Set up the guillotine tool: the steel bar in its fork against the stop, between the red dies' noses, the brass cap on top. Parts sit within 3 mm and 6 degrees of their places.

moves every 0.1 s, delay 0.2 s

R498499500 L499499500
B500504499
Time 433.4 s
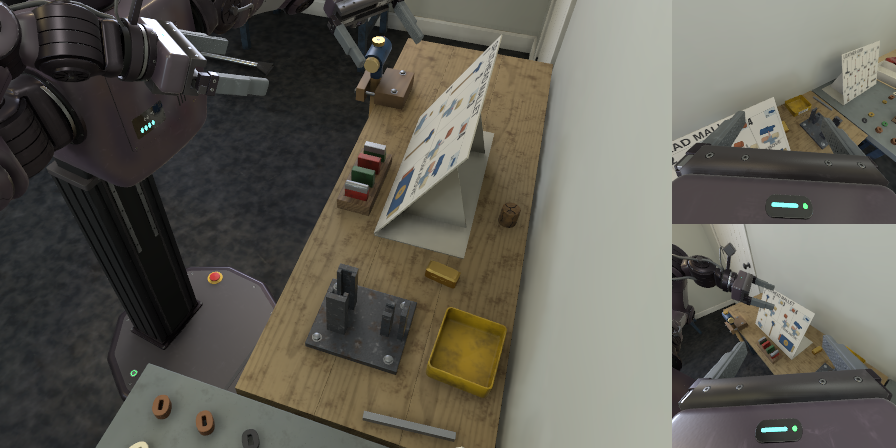C549 R469601408576544548554497416110e390610318 L523622452550545426416504446110e475643553

L498499500 B499514495
R500500502 B497527491
B496538487
B496547485
B496553483
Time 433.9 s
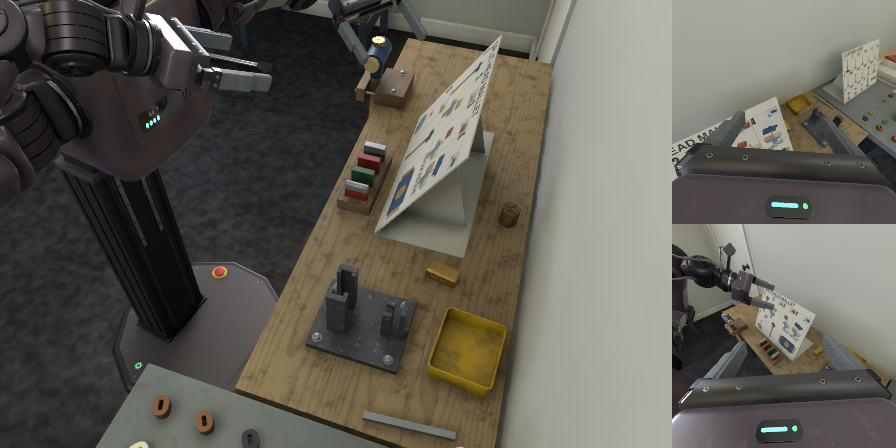C549 R471601412577543546552498415110e391610324 L526622455549545425415505447110e479643557

B496554482
B496551482
B497545485
B497536488
B498525492
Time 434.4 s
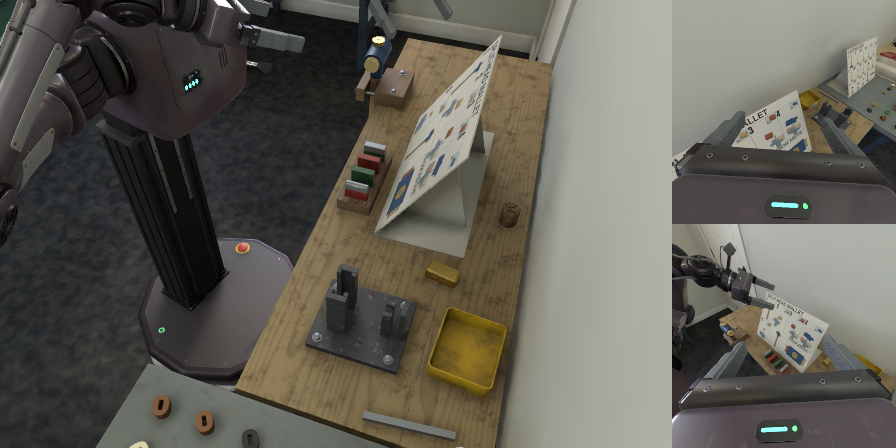C549 R482601436580544541547497412110e395610350 L539623475543545422412504453110e498642577

B499512496
hold
hold
hold
hold
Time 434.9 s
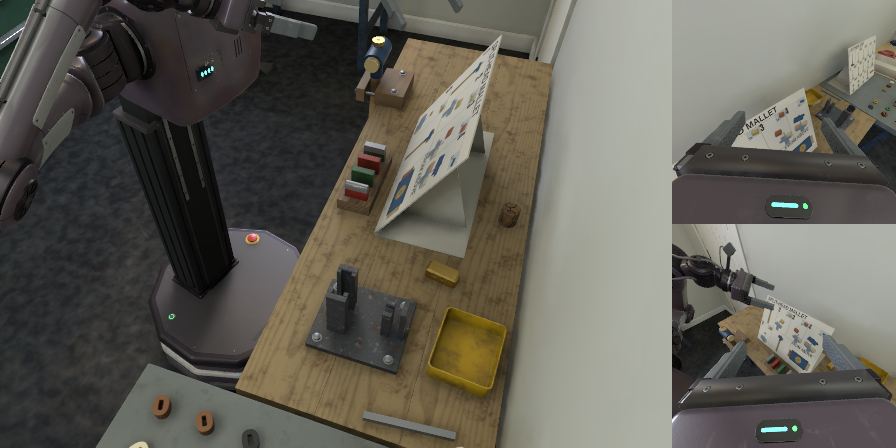C549 R485601441581544539545497411110e396610361 L543622479542545421411504455110e507642585

hold
hold
hold
hold
R499505499500502503460 L509495502e499493503
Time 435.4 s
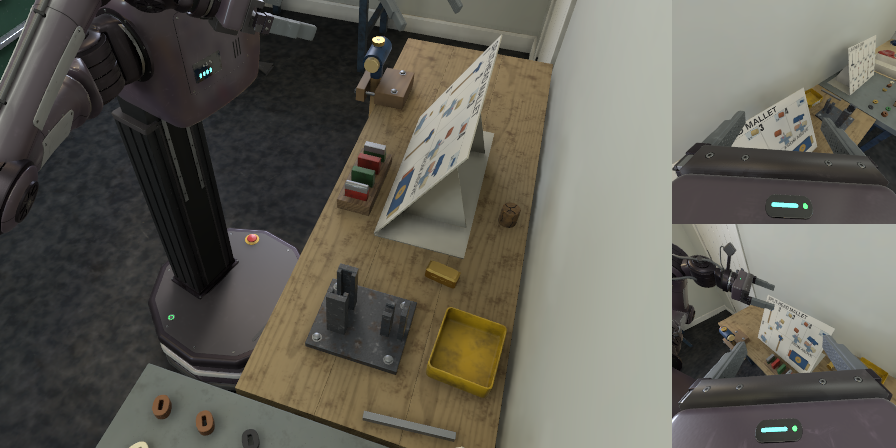C549 R485601442581544539545497411110e397610360 L544622480542545421411504455110e506643585

R502512501500505508460 L521492506e498488506
R504517503499508512460e519477504 L534495511e498490505
R505521503499509514500e514470507 L543501513
R505522503499510515500e514467509 L542513513
R504523502499510515460e514467512 L537526511
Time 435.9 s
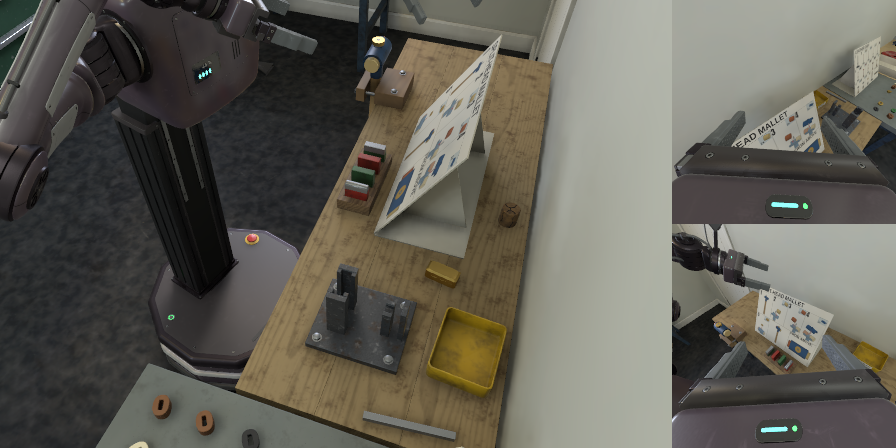C549 R487607442577555532537503407102e403604361 L555620482542545421411504455110e506639587

R503523502499510515460e514468514 L531535509
R503522501499510515464e515470515 L525538508
R502522501499510516500e514470517 L518533506
R502522502499510516500e513470519 L513524504
R502521502499510515500e514473520 L507513502
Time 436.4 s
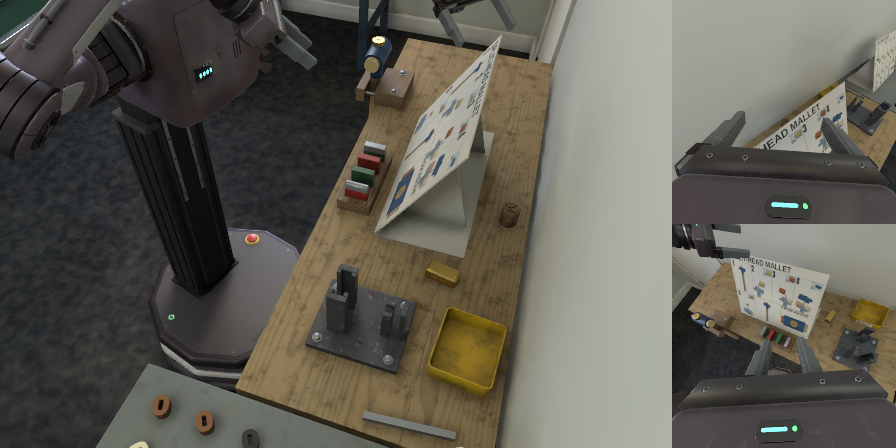C549 R490620443563576518517509402030e410587368 L574637488541545421411504455110e502645587

R502521502499510515500e514475521 L502505501
R502522502500510515500e514476523 L499501500
R502521502499510515500e516478524
R502520503499510515500e520482524
R502521503499510515500e521486525
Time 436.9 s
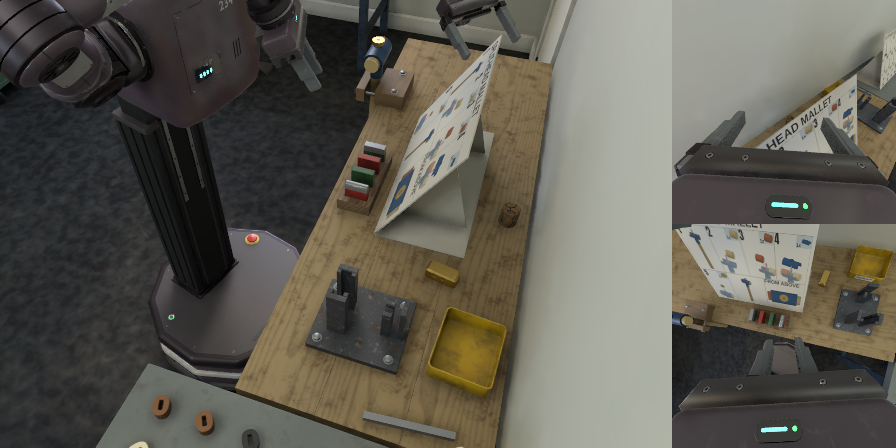C549 R492632444539592507494510401030e418572379 L577643489542545421411504455110e500647587

R503524503499509515500e526492523
R505527504500509515500e533500520
R508536506500509514500e539509519
R511544508499508511500
R513547509499506508500
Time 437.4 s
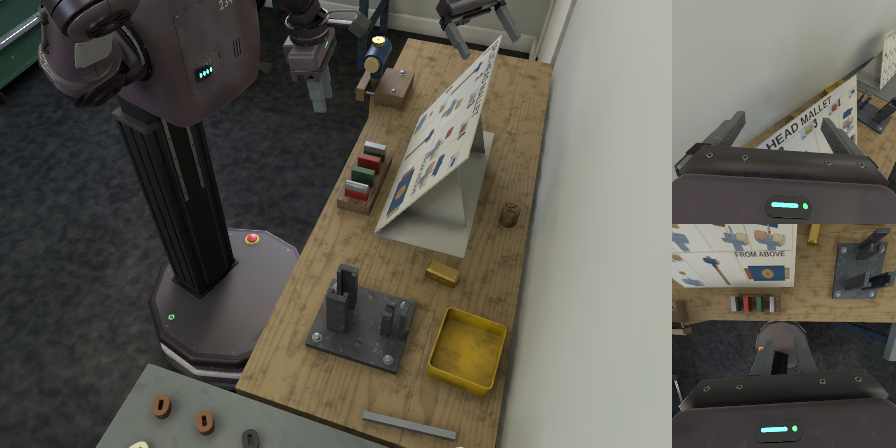C549 R495646446512599501473504404030e431566392 L577643489542545421411504455110e500647587

R514547510500503505500
R515548509
R515548509
R516547509
R516546509
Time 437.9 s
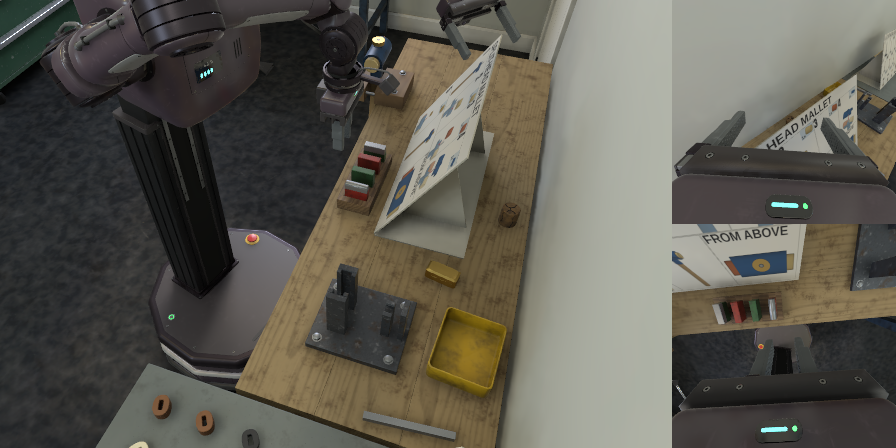C549 R504673451500600500466500406030e452577400 L577643489542545421411504455110e500647587

R511539507
R506530504
R502517501
R499507499
R498502499500501500500
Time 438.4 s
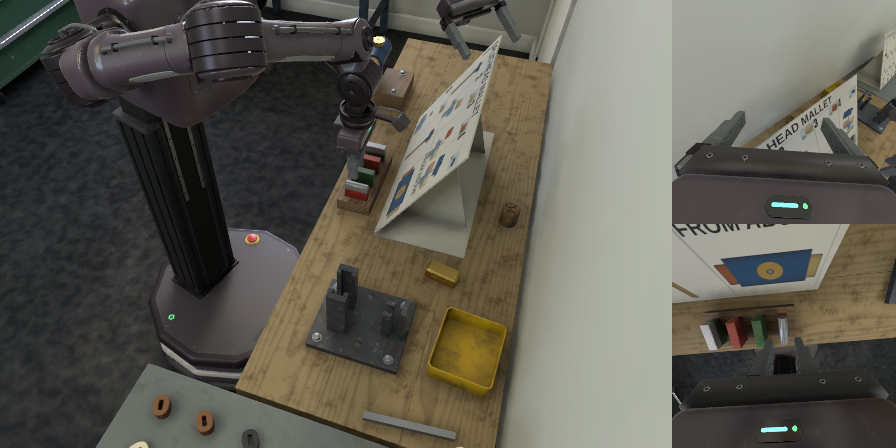C549 R511695455500600500466500406030e463591406 L577643489542545421411504455110e500647587

hold
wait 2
R499499500
R498499500
L497498499
hold
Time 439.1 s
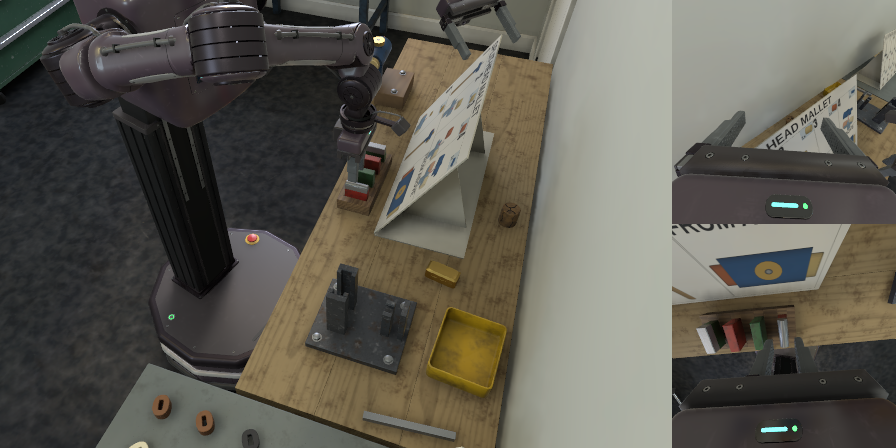C549 R511696455500600500465500406030e464592407 L577643489542545421411504455110e500647587

hold
hold
R500507499 L498499500
R501516499
R501521499501499500500
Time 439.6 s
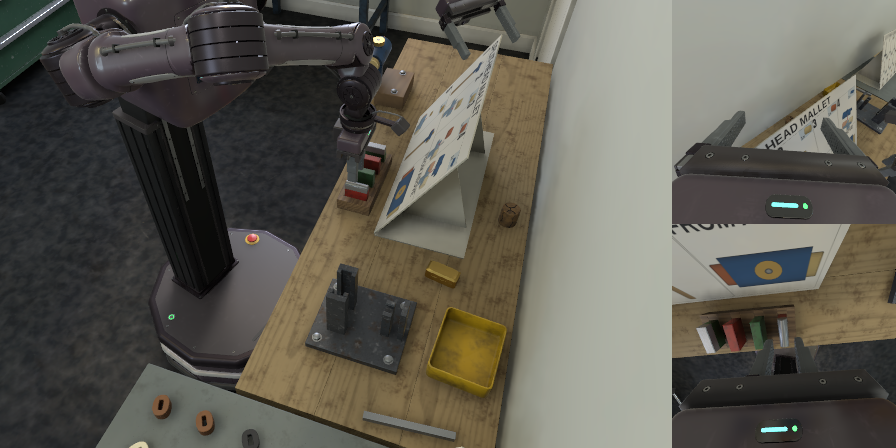C549 R511696455500600500465500406030e464592407 L577643488542545421411504455110e500647587

R500521499
R499518500500500499500
R498515500
R498509500
hold
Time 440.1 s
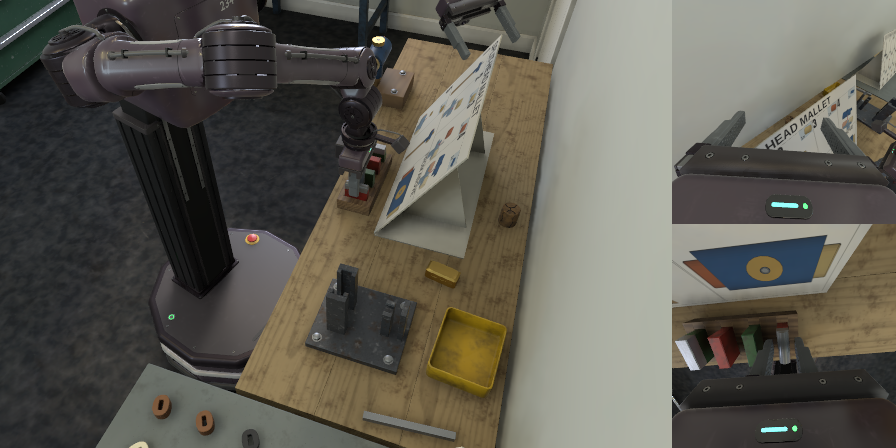C549 R511707455500600500466500406030e467598407 L577643488542545421411504455110e500647587

hold
R499499500500500500477
hold
hold
hold
hold
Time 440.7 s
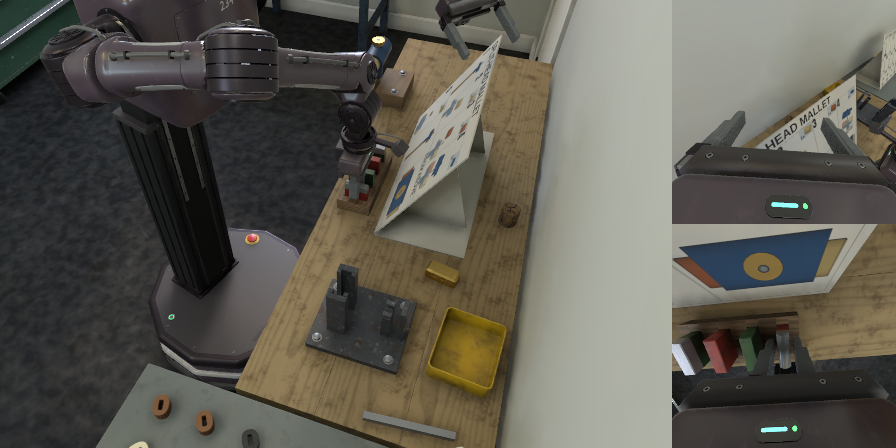C549 R511709455500600500466500406019e467600408 L577643488542545421411504455110e500647587

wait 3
R498487499
R498473499
R499459498
R499451496500503499500
R498454488501508498500
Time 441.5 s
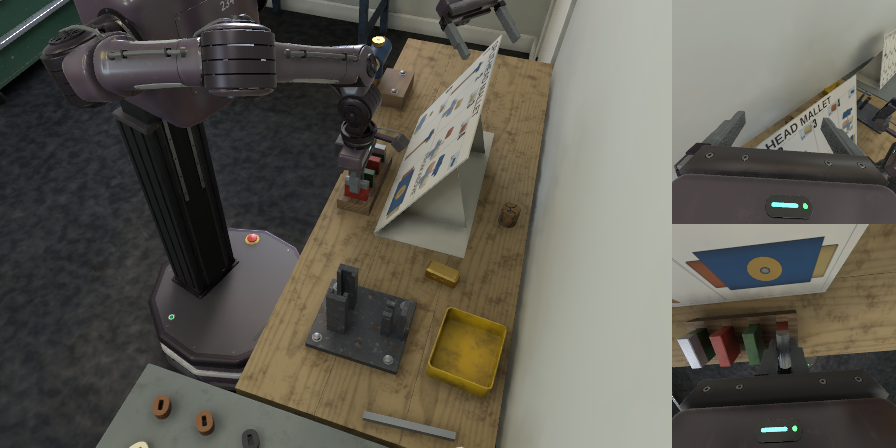C549 R511703455500600500466500406016e466597407 L577643488542545421411504455110e500647587

R497463479501514496500
R497473474501517495500e481487479
R498479473501517496500e481490480
R498480473501517496500e481494479
R497480474501517495500e480495480
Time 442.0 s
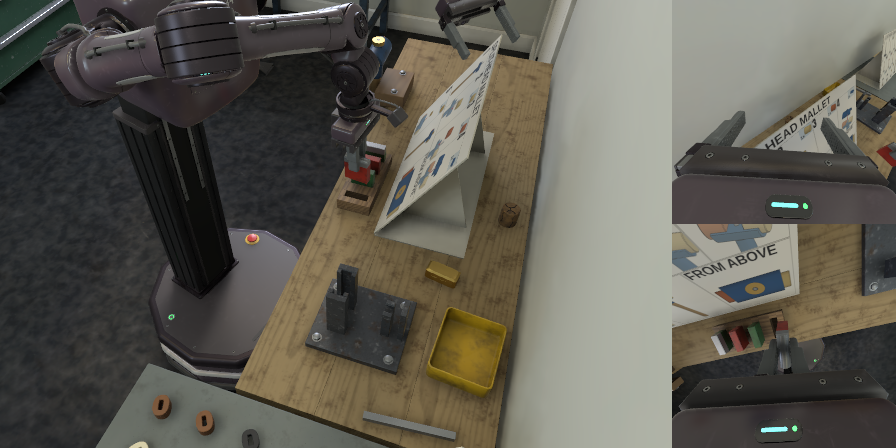C549 R511682447506600501449504414016e456586397 L577642488542545421411504455110e500647587

R497480474501517495500e480495482
R497480473501517496500e480496483
R497481472501518496500e481496485
R496483472501518496500e482497486
R496486472502518497500e483499487
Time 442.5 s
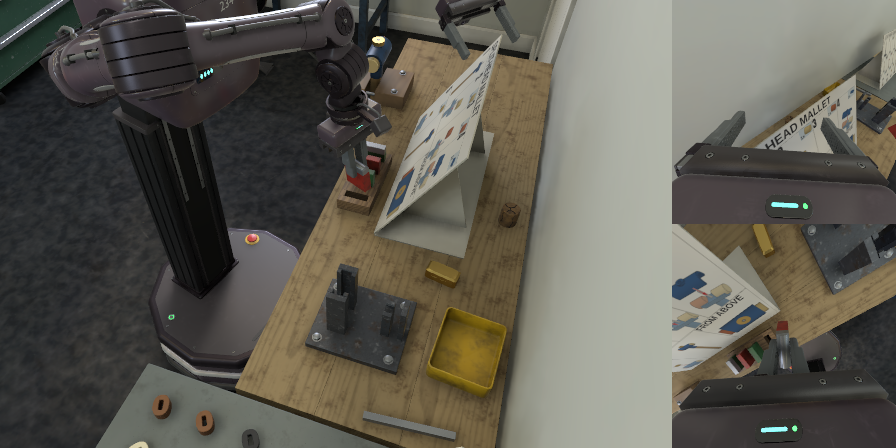C549 R510672432514599500425511435016e444583386 L577643488542545421411504455110e500647587

R496489471502518499500e485500490
R496492470501518500500e488501492
R495494470501517501500e489497495
R494498469502517502500e490494498
R495500469502518502500e492498497
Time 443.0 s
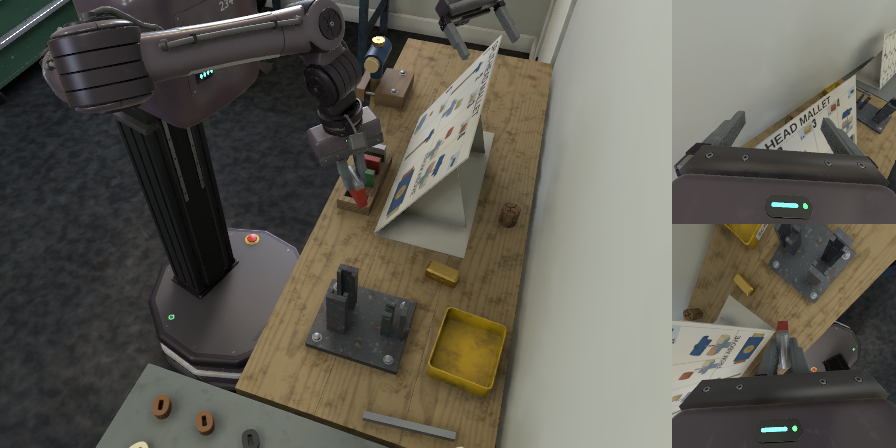C549 R508666416517598497407515466016e434582379 L577643488542545421411504455110e500647587

R494503470502517503500e496504495
R494505469502517504500e499506495
R494507469502517505500e501504498
R494506470502517505500e501498502
R494505470502517504500e502500501
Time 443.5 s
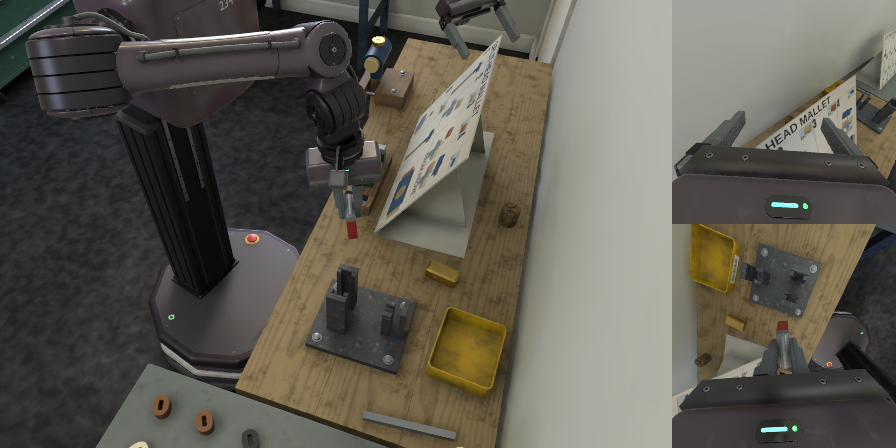C549 R506667399510599496401510499016e430582376 L577642488542545421411504455110e500647587

R494506471502516504500e503504499
R494510477502513503500e505508498
R496512485502509502500e506509498
R498510493e506507499
R498506498500501500500
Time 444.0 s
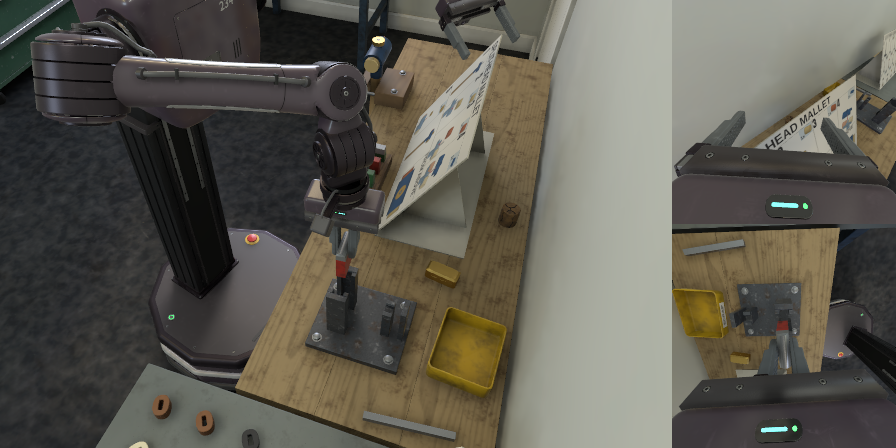C549 R503672383501600499404501529016e430584376 L577643488542545421411504455110e500647587

hold
hold
hold
hold
hold
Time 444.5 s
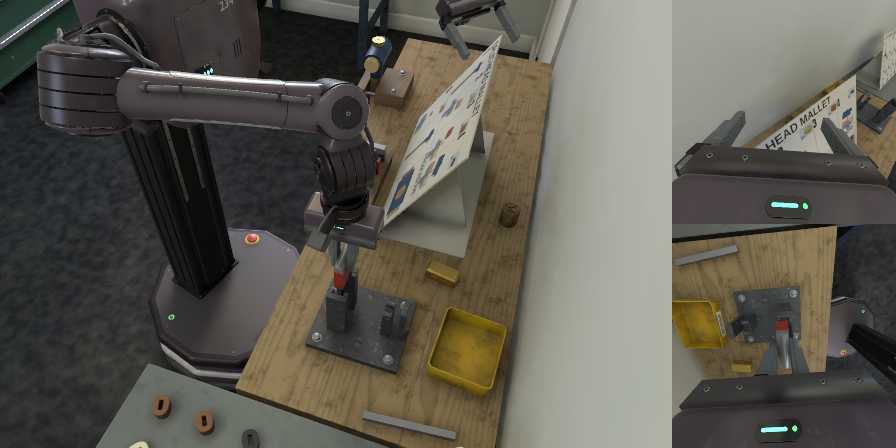C549 R503676381500600500406500533016e430586375 L577643488542545421411504455110e500647587

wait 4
R498502501
R498505501
R498506501
R498506500
R498507500
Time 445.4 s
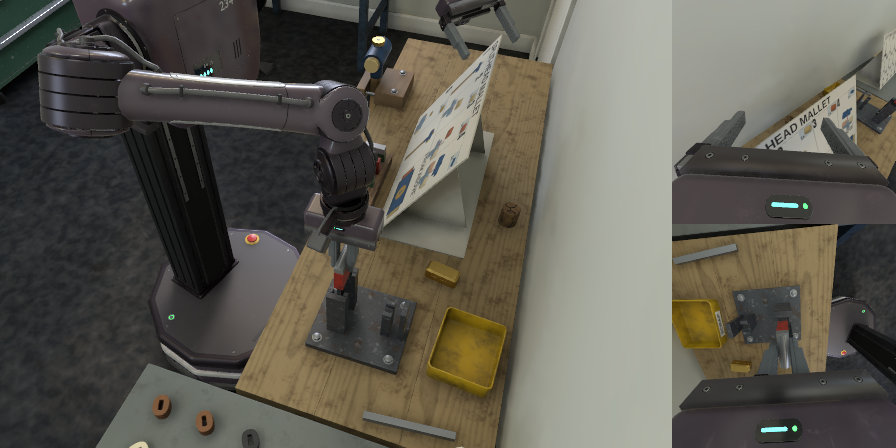C549 R503677381500600500405500533016e431587374 L577643488542545421411504455110e500647587

R498509500
R498517500
R499527501
R499533500
R499535501e511517499
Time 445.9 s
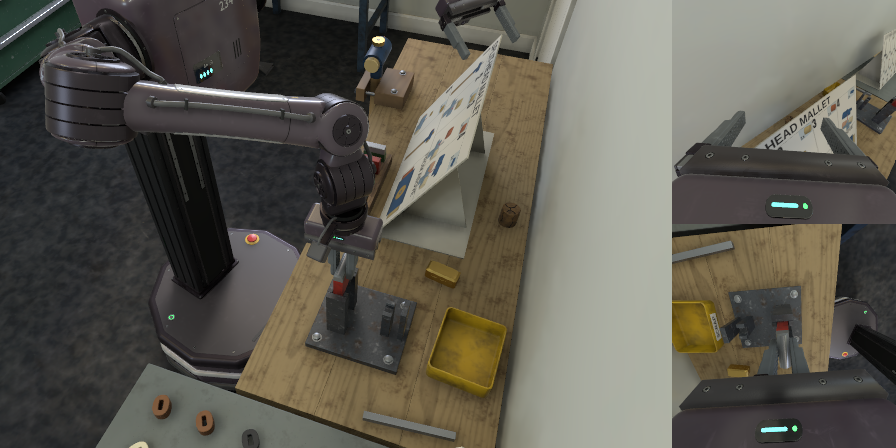C549 R503683381500600499406500533016e432590373 L577642488542545421411504455110e500647587

R499532501e510515500
R499528501500500500500e510514501
R498521501
R499513501
R499506501
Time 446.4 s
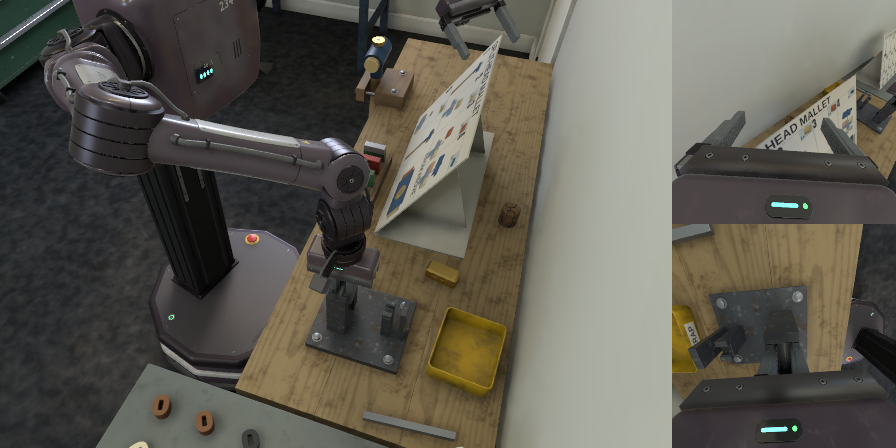C549 R503702381500600500406500533016e436599372 L577643488542545421411504455110e500647587

R499503501e502508499
hold
hold
hold
R499498500
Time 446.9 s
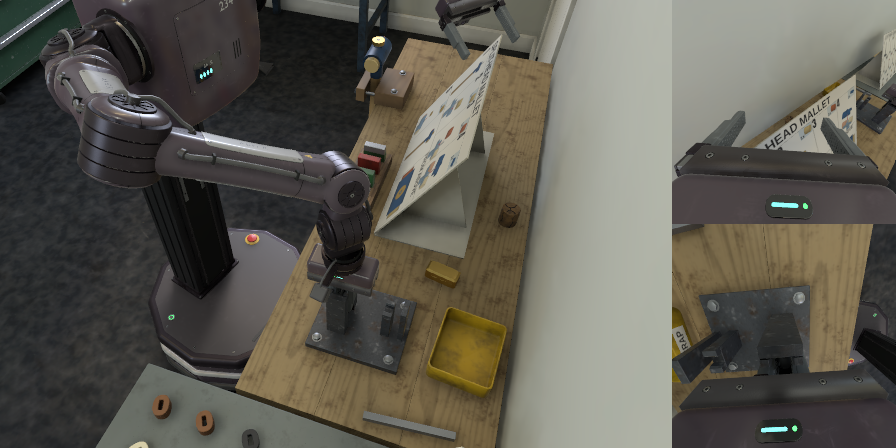C549 R503707381500600500406500533016e437602372 L577643488542545421411504455110e500647587

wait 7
R499499500500500500511
hold
hold
hold
hold
hold
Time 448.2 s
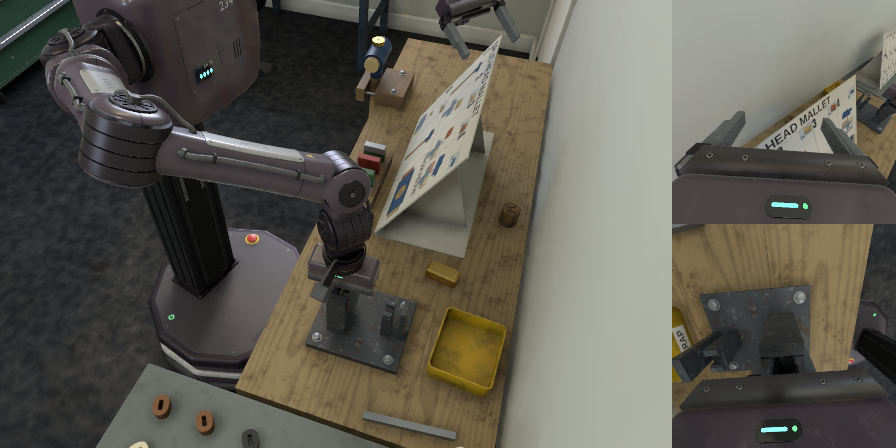C549 R503706381500600500406500533026e437602372 L577643488542545421411504455110e500647587

hold
R498500500
R497500500
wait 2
R499498500
R499487500
R499472500
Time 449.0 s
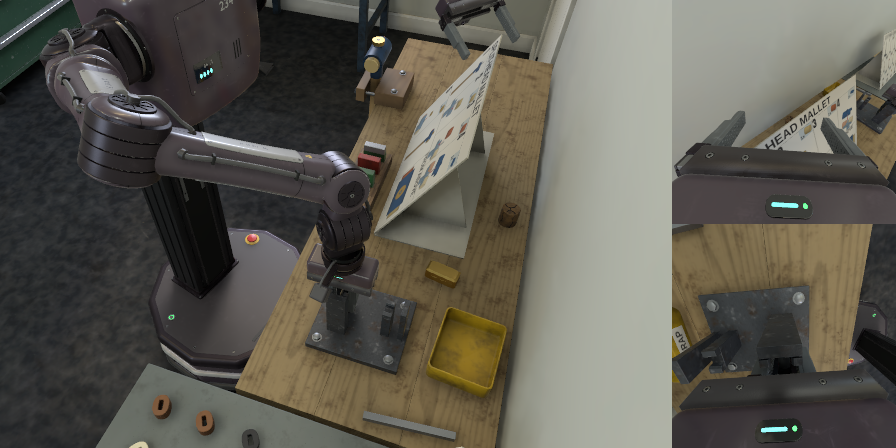C549 R502707381500600500406500533027e437602372 L577643488542545421411504455110e500647587

R498458500
R496450499500499499507
R490450497498494497500e479473500
R482454493496489496500
R476463491495486495500
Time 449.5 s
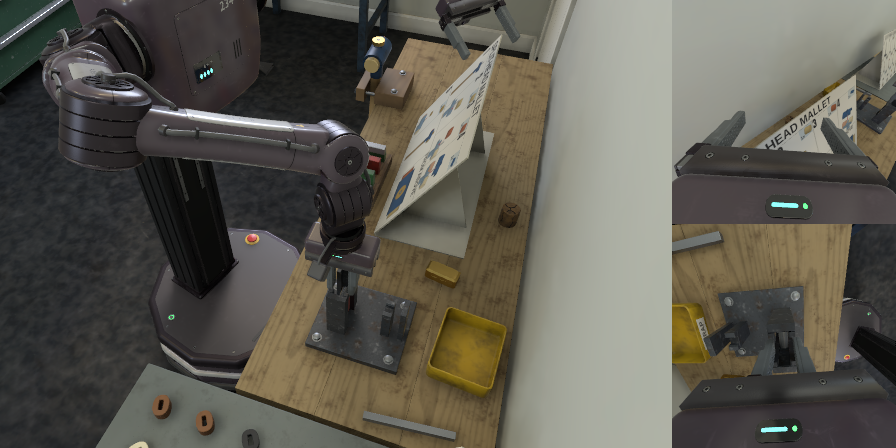C549 R502690381500600499405501532027e432594372 L577643488542545421411504455110e500647587

R474470490495485493500
R474474489494484493500
R474474489494483493500
R476476489494483494500
R480479489494483494500
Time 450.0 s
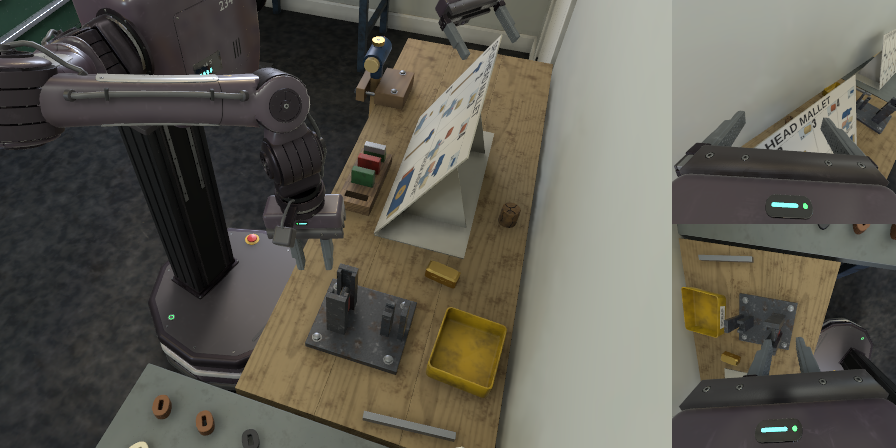C549 R490670377513599491401514506034e410585369 L577643488542545421411504455110e500647587

R487486486495483496500e472503500
R495493483495482497500
R504502481495482499500
R512511479495482501500
R520519477495482502500
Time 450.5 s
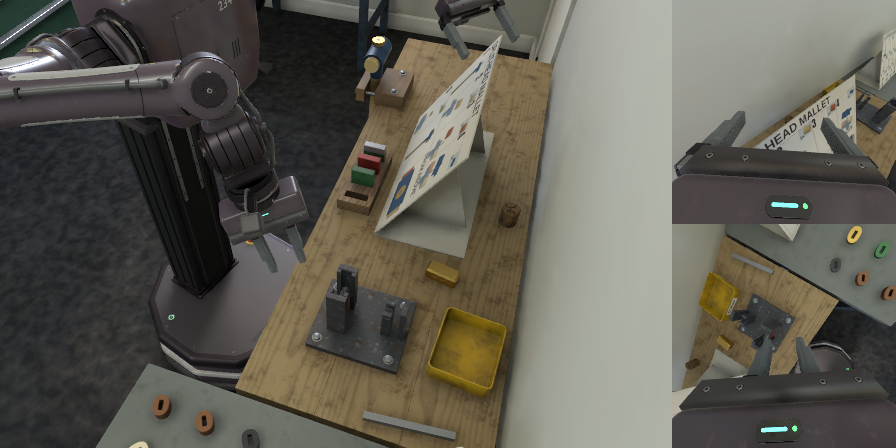C549 R482660369526596488407522471034e391587368 L577642488542545421411504455110e500647587

R526525475495482503500e531508495
R530527474494482503500e536514494
R533529474494482501500e536515496
R534529475493482499500
R534527476492482497500
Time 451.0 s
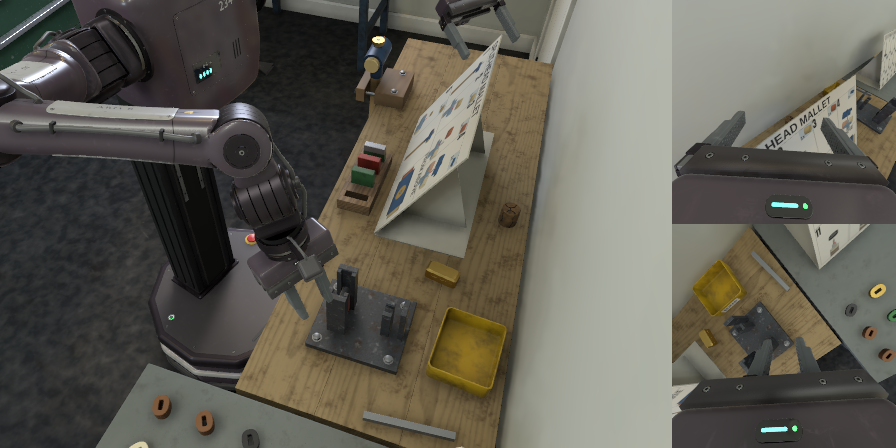C549 R494672356526596488422513439034e403591365 L577643488542545421411504455110e500647587

R535525477492483494500e525521498
R535525477493484493500e521524498
R534524478493484492500
R535523479493484491500
R535523480493485490500
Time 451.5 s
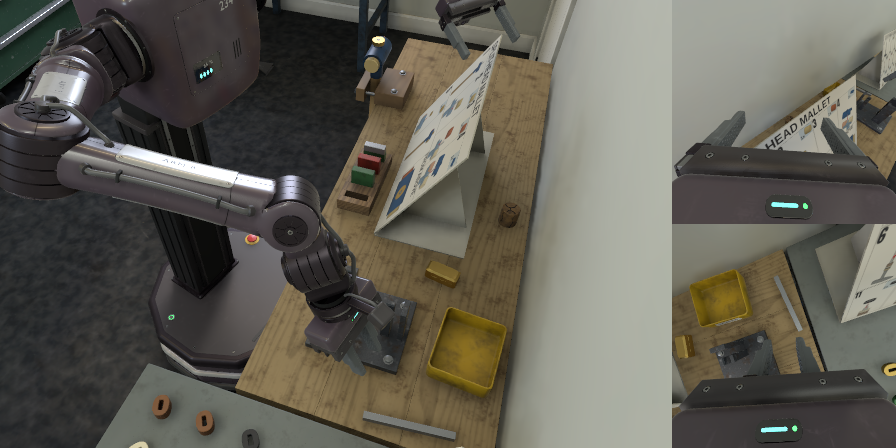C549 R513687342536592485447507416034e418600364 L577643488542545421411504455110e500647587

R533522481493485490500
R527521485494488492500e519529504
R520520490496492495500
R511514495498496497500
R503506499
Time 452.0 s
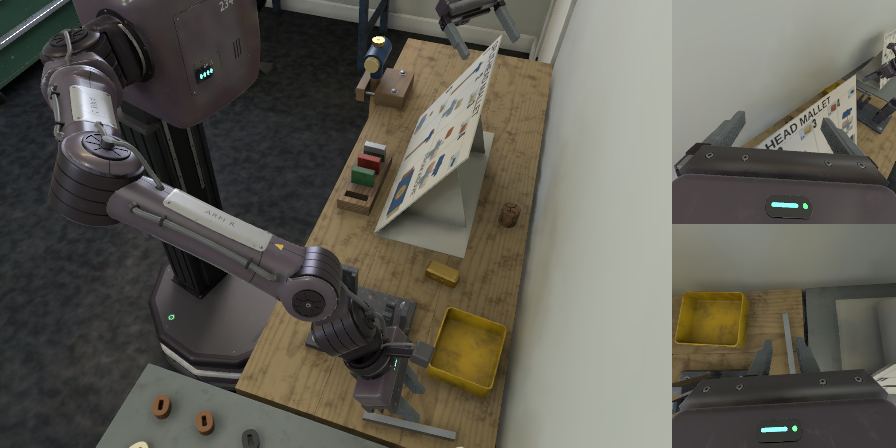C549 R532700331553584487473501404034e428613366 L577643488542545421411504455110e500647587

R499502500
hold
hold
hold
hold
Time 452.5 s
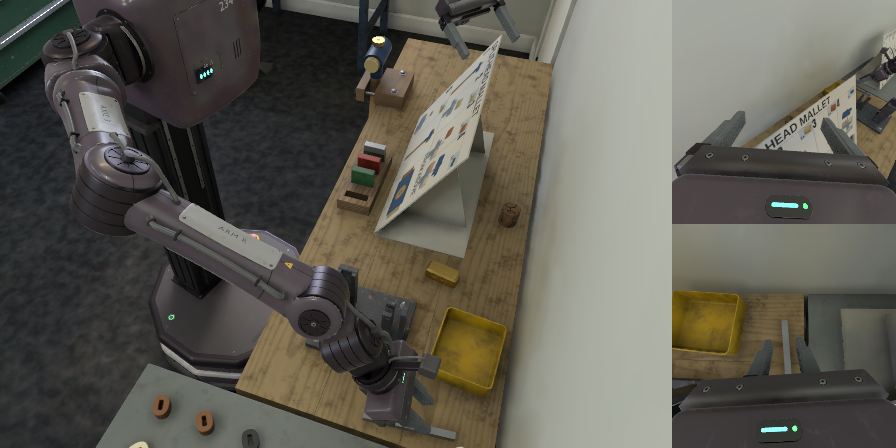C549 R535705330555582487477500403034e431617367 L577643488542545421411504455110e500647587

R499499501
hold
R499498501
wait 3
R500508499
R502516498
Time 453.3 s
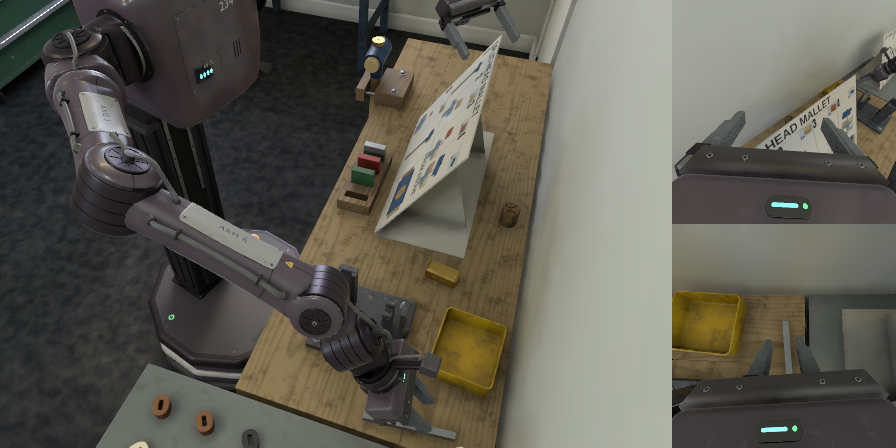C549 R535704330555582487476500403034e431617367 L577643488542545421411504455110e500647587

R503521498
R503520498499500499500
R501518498
R500514499
R500507500
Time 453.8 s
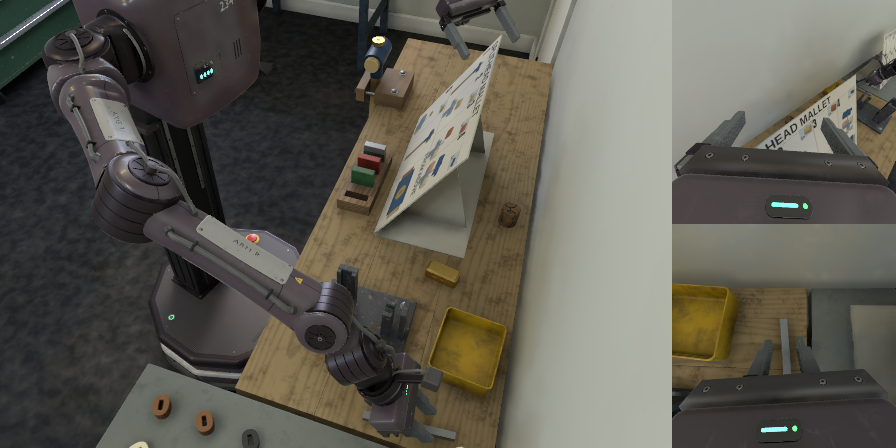C549 R537714329556582487477500403034e435623369 L577643488542545421411504455110e500647587

hold
hold
R498499500500500500466
R498499500
hold
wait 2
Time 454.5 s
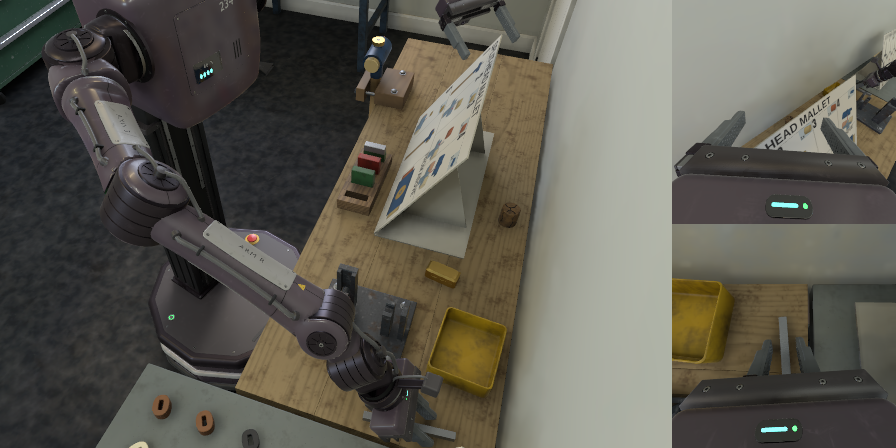C549 R537717329556582486477500403034e437626370 L577643488542545421411504455110e500647587

hold
hold
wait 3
R498486501
R497471503
R494458510500501500500
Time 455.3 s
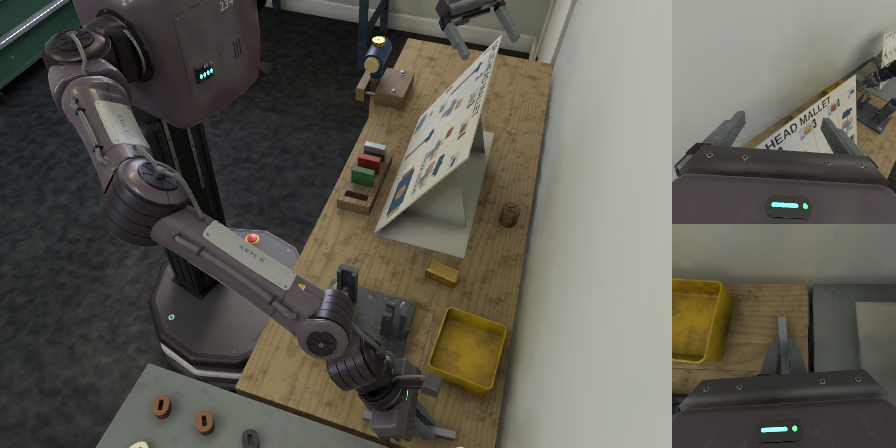C549 R537717329556582486477500403011e437626370 L577643488542545421411504455110e500647587

R490452519500502500500
R487452526500502500500
R485455531501502500500
R485458533501502500500e481474497
R484461535500502501500
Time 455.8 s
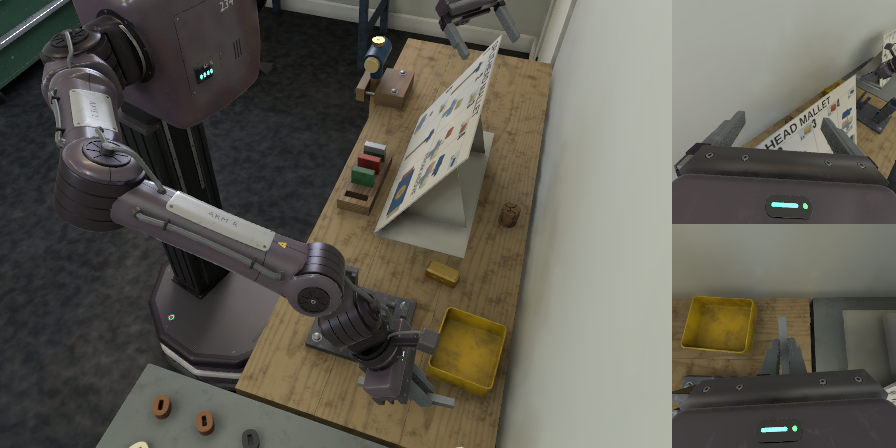C549 R534696336556582485474500403011e426612365 L577642488542545421411504455110e500647587

R481469540500503501500
R479480546500503500500
R478493549501503500500
R478504547
R483511538500502500500
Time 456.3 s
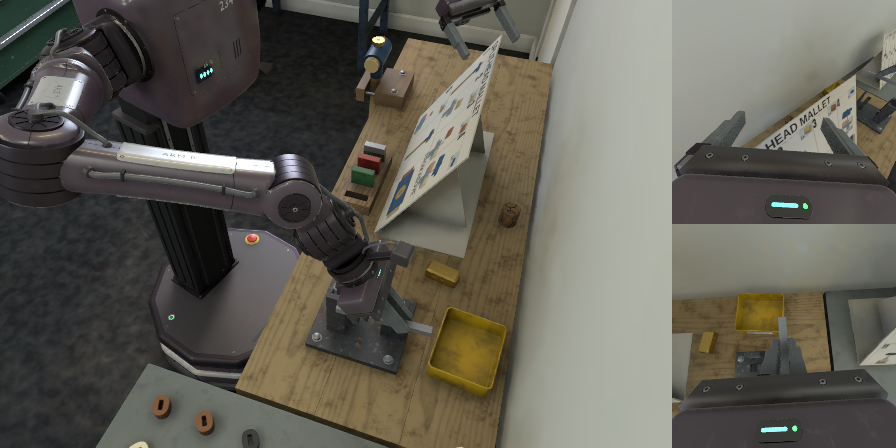C549 R526679355555582483470500405011e414601363 L577643488542545421411504455110e500647587

R488515527e506501501
R493512514
R497506504
R498503500
hold
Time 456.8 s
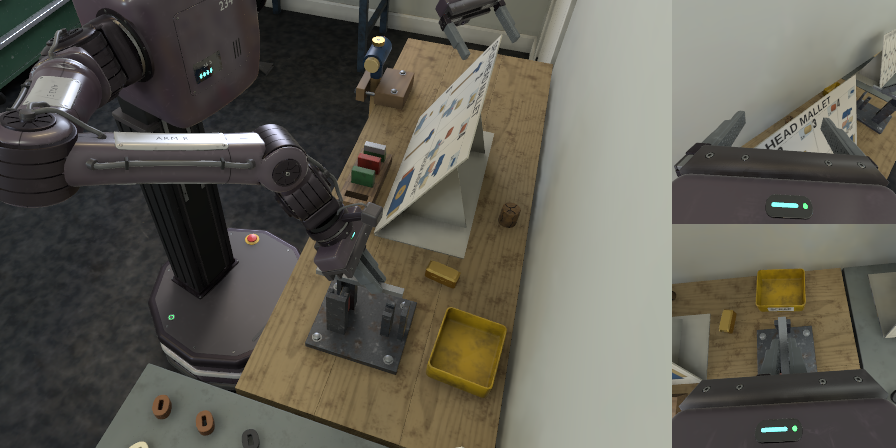C549 R518683375554582481467500406011e414601363 L577643488542545421411504455110e500647587

hold
hold
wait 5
R499503500
R499509500501500500500
R499515500
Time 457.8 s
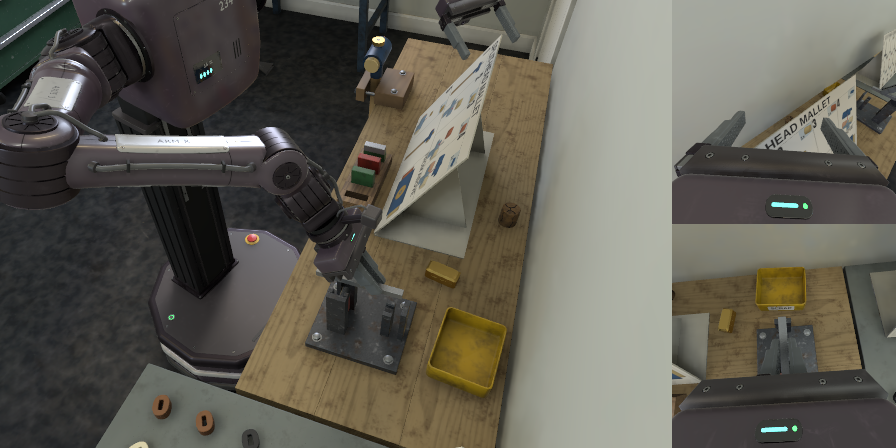C549 R518684375554582481467500406011e414602363 L577643488542545421411504455110e500647587

R498518500
R498519501
R498518501
R499514500
R499510499
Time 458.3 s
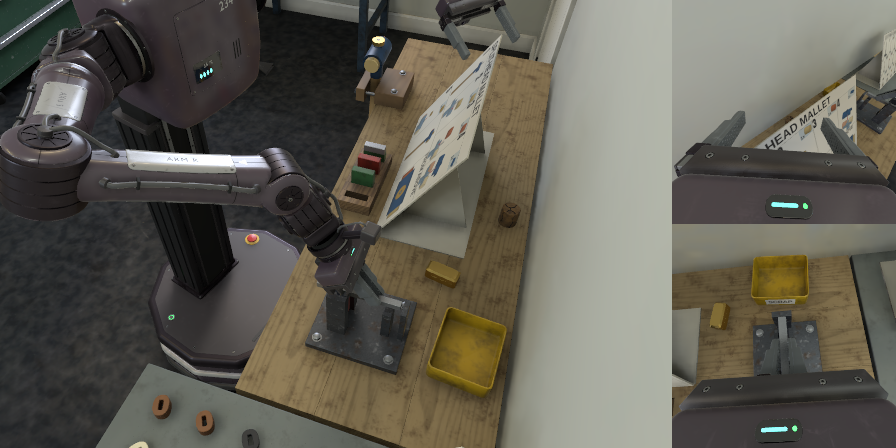C549 R518694376554582481467501406011e415606363 L577643488542545421411504455110e500647587

R499506500
R500503500
hold
R500500500
hold
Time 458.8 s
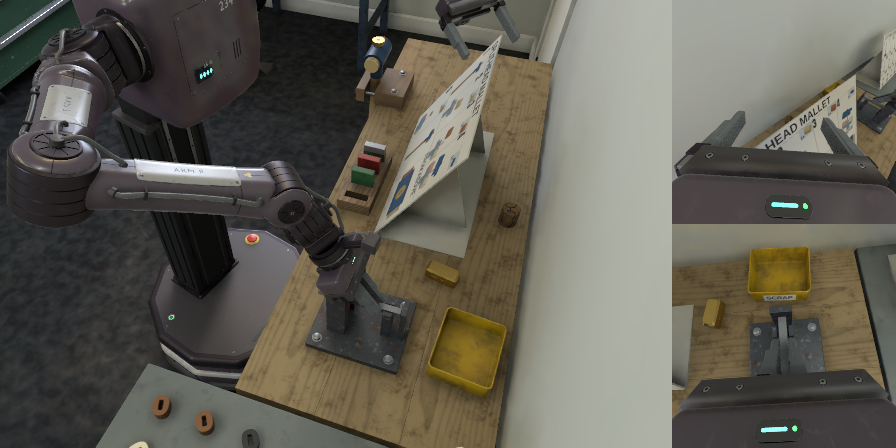C549 R518698375554582481467501406011e417608363 L577643488542545421411504455110e500647587

hold
R498500499500500500512
hold
hold
hold
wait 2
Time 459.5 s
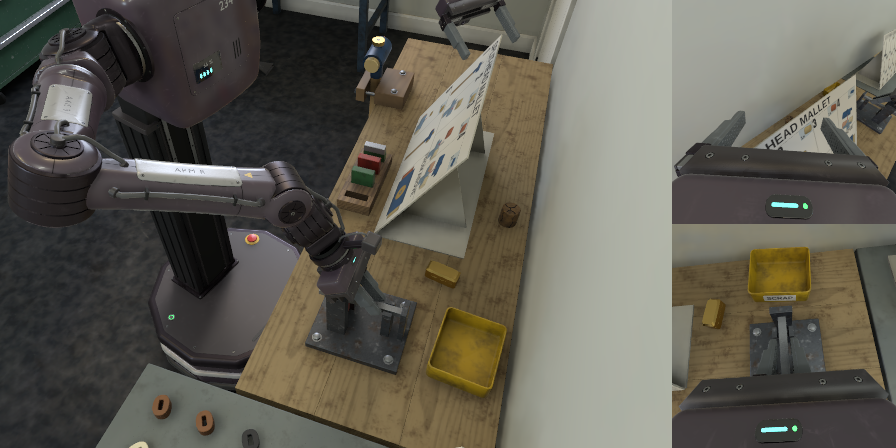C549 R518699375554582481467500406023e417608363 L577643488542545421411504455110e500647587

R499486500
R499472502500499500540e498485502
R499460508499496500540
R499455516499492500535
R499461526498488500500
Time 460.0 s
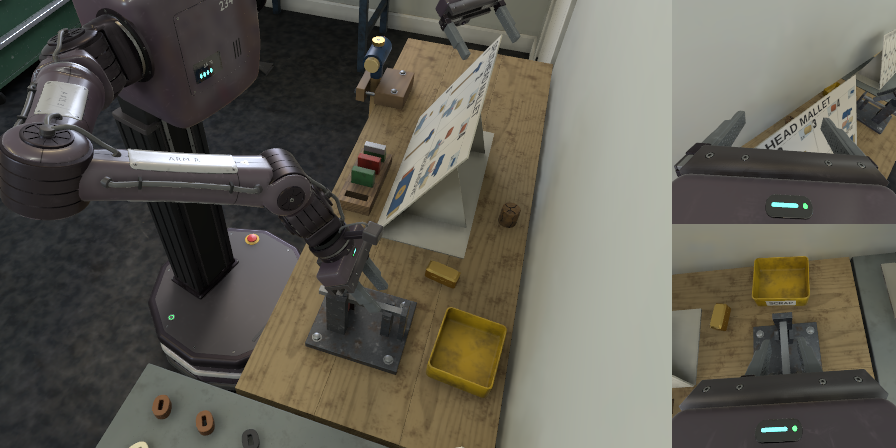C549 R518691376554582482468500405044e416605363 L577642488542545421411504455110e500647587

R500471533497484500500
R500478537498481499500
R500482538499481499500
R499487538499482499500e505492504
R499493539500481499500
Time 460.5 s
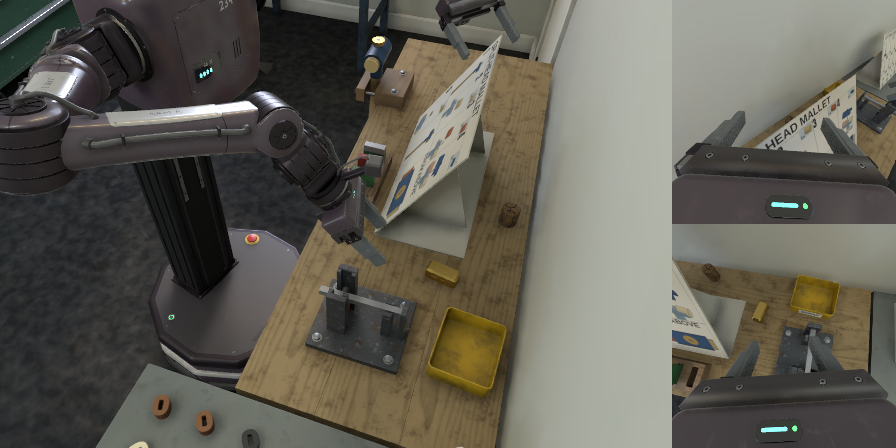C549 R519673393558581495496497400072e413597364 L577643488542545421411504455110e500647587

R499500540500481499500
R499505540501482499500
R498508540502482499500
R498511540502481499500
R498511541502481499500e518505504
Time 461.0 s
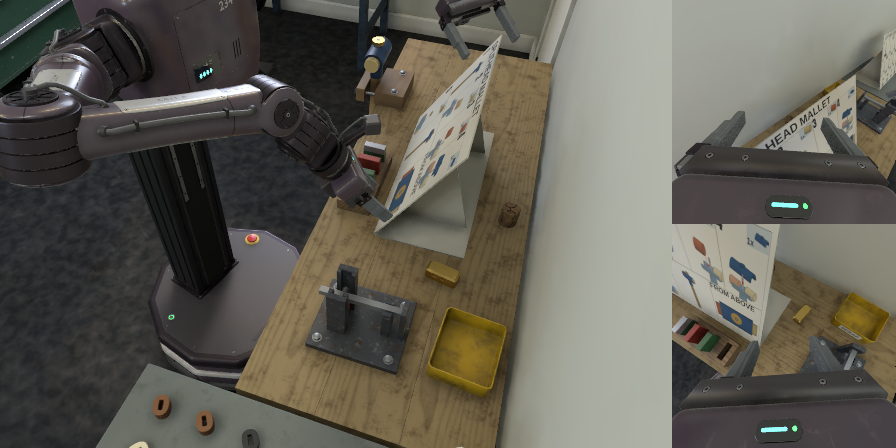C549 R519672415558580515531496405072e417596365 L577643488542545421411504455110e500647587

R497511541503482499500e518503505
R497511540503482499500e520506506
R497511540502481499500
R497510540502481499500
R497510540502482499500
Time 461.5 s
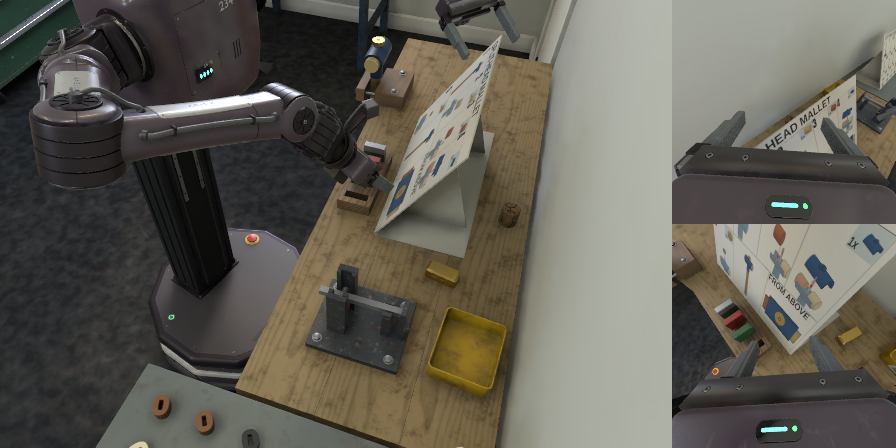C549 R519679437549578538562499422072e426599368 L577643488542545421411504455110e500647587

R497511540502482499500
R496511540502481499500
R495511539502481499500
R496510537502483499500
R497513531502487499500
